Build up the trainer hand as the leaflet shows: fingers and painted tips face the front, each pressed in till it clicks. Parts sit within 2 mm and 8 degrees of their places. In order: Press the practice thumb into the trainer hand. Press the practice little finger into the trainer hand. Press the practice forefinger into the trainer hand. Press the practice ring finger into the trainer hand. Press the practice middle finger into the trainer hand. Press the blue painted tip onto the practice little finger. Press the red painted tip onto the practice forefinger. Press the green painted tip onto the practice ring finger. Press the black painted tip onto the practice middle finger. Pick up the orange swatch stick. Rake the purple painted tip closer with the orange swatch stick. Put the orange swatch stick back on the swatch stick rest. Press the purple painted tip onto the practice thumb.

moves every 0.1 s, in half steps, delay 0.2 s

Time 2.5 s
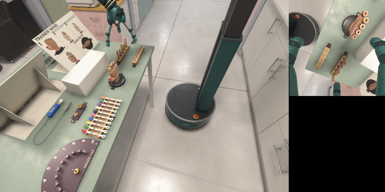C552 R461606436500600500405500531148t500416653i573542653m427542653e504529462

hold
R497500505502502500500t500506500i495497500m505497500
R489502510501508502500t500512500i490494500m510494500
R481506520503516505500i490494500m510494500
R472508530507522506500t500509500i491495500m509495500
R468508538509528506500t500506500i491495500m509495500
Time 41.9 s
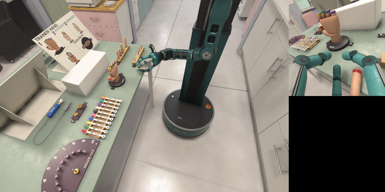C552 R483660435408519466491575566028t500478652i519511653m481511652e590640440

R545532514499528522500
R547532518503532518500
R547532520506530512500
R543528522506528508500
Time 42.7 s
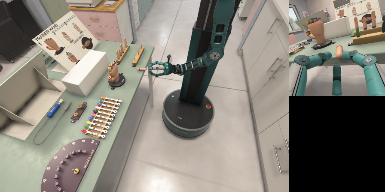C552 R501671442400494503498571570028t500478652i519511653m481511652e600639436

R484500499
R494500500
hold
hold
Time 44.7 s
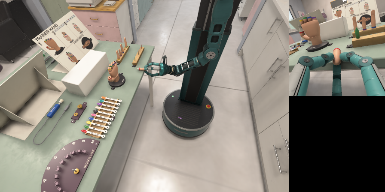C552 R493672443400494506500571571015t500484653i513508653m486508653e594640439

Rm503499500
Rt500508496i489494494m508496495
Rt500514494i483490491m512493492
R500490502t500515494i482489491m513492491
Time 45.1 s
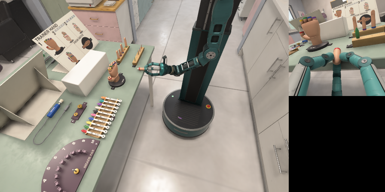C552 R493672443400494506500571571014t500484653i513508653m489507653e594640439

R500478502t500513494i484490491m514492491
R498468500
R496466496498498500500i484490490
R484468493496492498500
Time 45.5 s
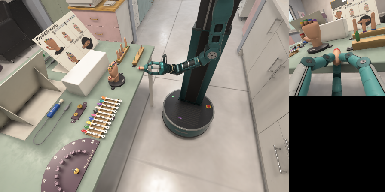C552 R493669443400494506500571571010t500487653i511507653m489506652e596640439

R470472489494484496500
R457468484492478492500
R447464480491474486500
R445460480491472482500
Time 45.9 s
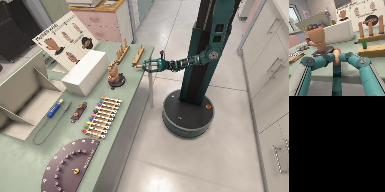C552 R486661440400498495495574567010t500487653i511507653m489506652e596640438

R447458482491474478500
R453458484493478474500
R461462486497484470500i483490490m515491491
R471468487501492466500
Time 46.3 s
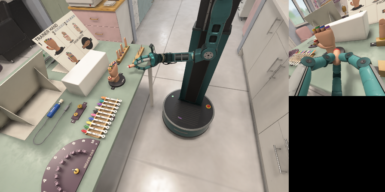C552 R475653436404514476496579562010t500487653i511507653m489506652e590640440

R481474483507500466500
R491478478509504470500
R497484472509504476500
R490482462507500476500i485490491m514492492
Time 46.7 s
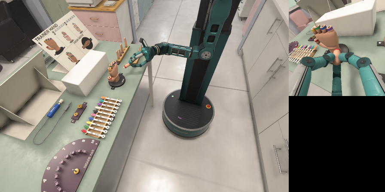C552 R470648433410535475512576564010t500486653i511507653m489506652e588640441

R474472449503494474500i485490491
R462468440497490470500i484489490m515491491
R456472440497488468500i484489490
R454476446499488466500t500515492i482488488m517490489
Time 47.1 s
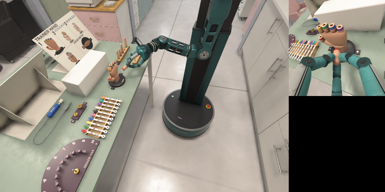C552 R466643423419553475524570568010t500487653i511507653m489506652e583640442

R456478450501490464500t500516491i480487486m519489487
R458478458505494464500t500517491i479487486m519488487
R461476466507498464500i479487486
R463474473509502464500i479487486m519488487
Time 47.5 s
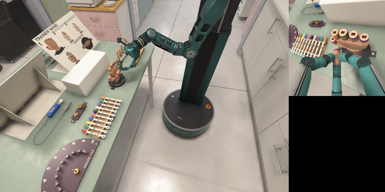C552 R457638412437572470536561570009t500487652i511506653m489506652e562637442

R465472479509504466500
R467470481509506466500
R467470485511510466500
R468470489511510468500
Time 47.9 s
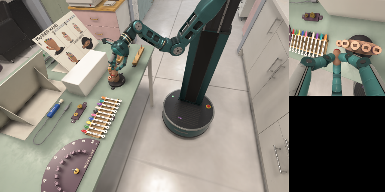C552 R449633406458588476552545573009t500487652i511506653m489506652e540627438

R470474489511510468500
R470476491513510469500
R470482493513510469500
R474492497511508470500
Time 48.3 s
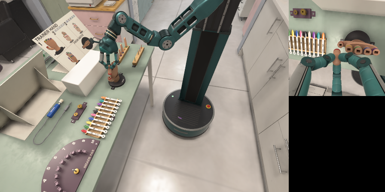C552 R442628404481597486566523571009t500487652i511506653m489506652e523613433

R478504499511504474500
R484514501509502480500
R492520504507500486500
R498524502502498490500
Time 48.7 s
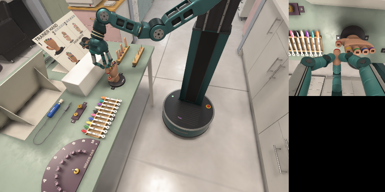C552 R438627404502600495572501569009t500487652i511506653m489506652e511595429

R500524500t500514493i482488489m517490489
R500518500t500512494i485490491m514491491
Ri485490491m514491491
Ri485490490m514491491
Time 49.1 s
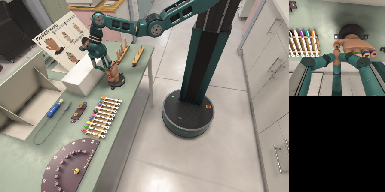C552 R437632404509600497572496569009t500487652i511506653m489506652e508589429

Ri485490490m514491491
Ri485490491m514491491
R500500500502500504500i485490491m514491491
R500500500506500512500i485490491m514491491
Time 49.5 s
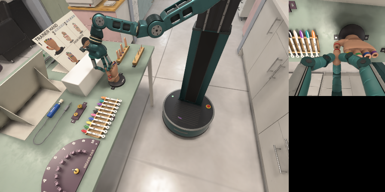C552 R437633404508600497572496569010t500487652i511507653m489506652e508590429

R502502498505500514500i485490491m514491491
R502506498i485490491m514491491
R500510500i485490491m514491491
R498512502i485490491m514491491
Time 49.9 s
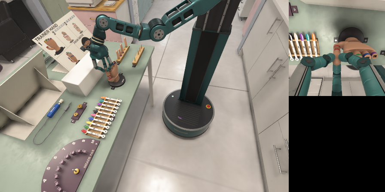C552 R437633404501600500572499569010t500487652i511507653m489506652e511595428

R500514502i485490491m514491491
R502516500i485490491m514491491
R500516500i485490491m514491491
R500514500i485489491m514491491
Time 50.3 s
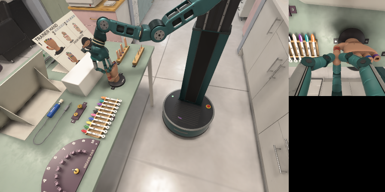C552 R437636404501600500572499569010t500487652i511507653m489506652e511596428

R502520500t500513493i483488489m516490490
R500526500t500515492i481487487m518489488
R500528500t500516491i479486486m519488487
hold
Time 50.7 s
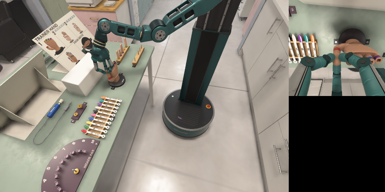C552 R437637404500600500572500569009t500487652i511506653m489506652e512596428

hold
R500510500
R500498500
R498494500
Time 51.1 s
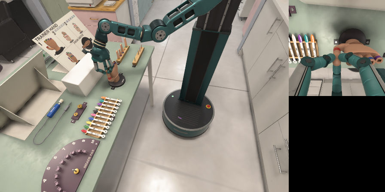C552 R437637404500600500572500569009t500487652i511506653m489506651e512597428

R498492500
hold
hold
Rt500508496i489493493m511494494
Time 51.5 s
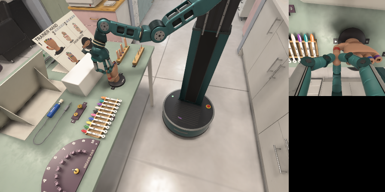C552 R437637404501600500572499569009t500487652i511506653m489506652e512596428

Rt500499500i499500500m501500500
Ri501500500m499500500
Rt500499500i501501500m499501500
Rt500498500i502501499m499501499
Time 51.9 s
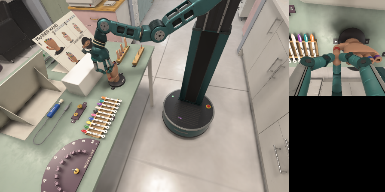C552 R437637404501600500572499569012t500486652i512507653m488507653e512596428

Rt500497500m499501499
Rt500495500i505503500m496502499
hold
R502500500
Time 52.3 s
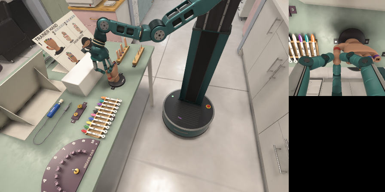C552 R437636404501600500572499569016t500484652i514508653m485509652e511596428

hold
R502494500t500499500
R500480500
R500468506
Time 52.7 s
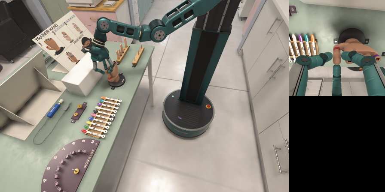C552 R437636404501600500572499569024t500480652i517510653m482510652e511596428

R503466518i500500499
R504468538
R506472562
R507482584
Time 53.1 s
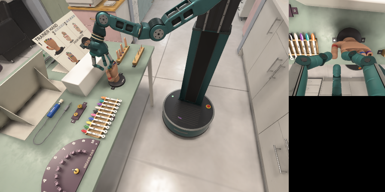C552 R437628408501600500572499569024t500480652i517510652m482510652e510595430

R506494598500502500500
R508506604
R510516602
R510522600
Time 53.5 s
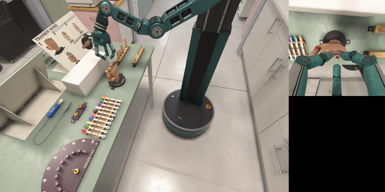C552 R439626426500600500573500569025t500480652i517510652m482510652e511597438

R508524600
R508526602
R508530602
R506532598500500502500
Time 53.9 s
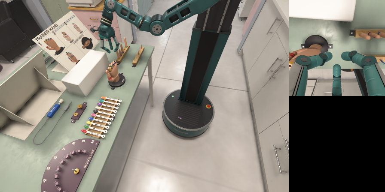C552 R441632451501600500573500569025t500480652i517510652m482510652e513600454

R506538596
R506546588
R505554578
R504556560
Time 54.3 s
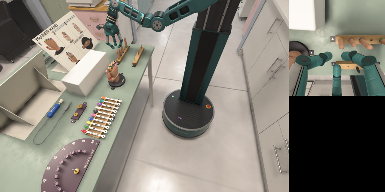C552 R442639470500600500573500569025t500480652i517510652m482510652e516600462

R503554536
R499544516
R500534506
R500520500
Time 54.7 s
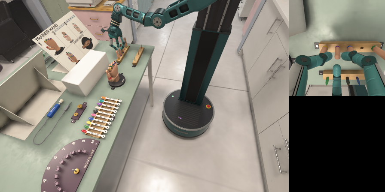C552 R443651482500600499573500569025t500480652i517510652m482510652e517599469

hold
hold
hold
Rt500504500i496498500m503498500
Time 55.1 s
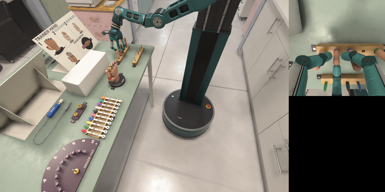C552 R443655482500600500573500569025t500480652i517510652m482510652e517599469

hold
Rt500504500m503498500
Rt500504500i496498500m504498500
Rt500504500i496498500
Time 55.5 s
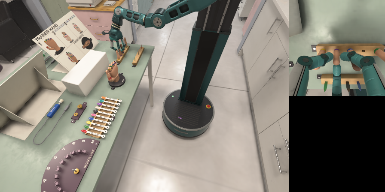C552 R443655482500600500573500569019t500483652i515508652m484509652e517599469

Rt500504500i496498500m504498500
Rt500504500i496498500m504498500
Rt500504500i496498500m504498500
Rt500501499i499499499m501499499
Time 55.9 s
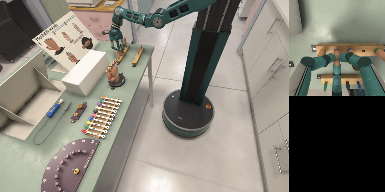C552 R443655482500600500573500569010t500487652i511506652m488507652e517599469

Rt500506497i492495495m508495495
Rt500512493i484491489m516491490
Rt500515491i480489486m520489487
R500492500i481489487
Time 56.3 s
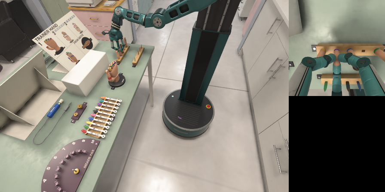C552 R443655482500600500573500569007t500489652i509505652m489507652e517599469

R500478500500498500500i482490488
R502460494500498496500t500513493m520488486
R507446482496500490500
R514438461495500486500
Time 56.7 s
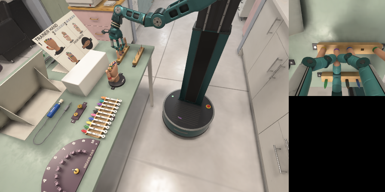C552 R443651482500600500572500569005t500490651i509505651m489506652e517599469

R520436439497500484500
R519438419498500488500
R512446408498500492500
R504454402498500494500
